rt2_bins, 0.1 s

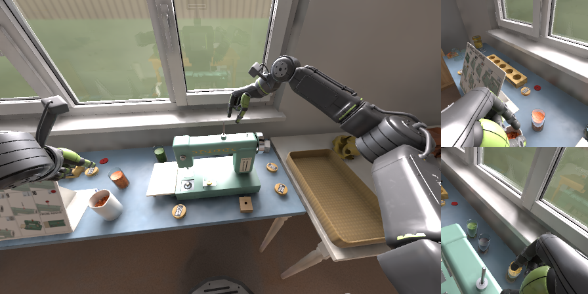R 598 -116 331, -17 32 -93, 87 49 2, 18, tips 15 25 126, 15 72 128, 6 44 74, -9 40 66, -22 39 60. L 420 323 322, 48 -17 -86, -34 -94 0, 2, tips 15 -34 124, 16 -60 125, 7 -43 74, -10 -40 66, -21 -39 59. Base. Camera 106 -8 637, 73 -8 -68, -11 -99 0

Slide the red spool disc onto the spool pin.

0 128 128 128 128 128 128 76 128 123 127 129 132 127 128 128 128 128 128 128 128 128 128 128 128 128 128 128 128 249 128 128 128 128 128 128 128 128 128 128 128 128 128 128 128 128 128 128
